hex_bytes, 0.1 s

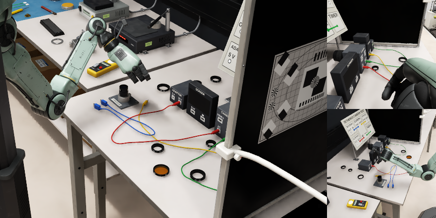R -29 936 1644, 51 82 26, 46 -1 -89, 15, tips 22 32 129, 23 80 131, 8 53 90, -13 48 80. Base. Camera 1098, 3 55 83, 100 -5 0

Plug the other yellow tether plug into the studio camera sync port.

75574F8867EE82480BDD2800800800800800800800800800800800800800800800
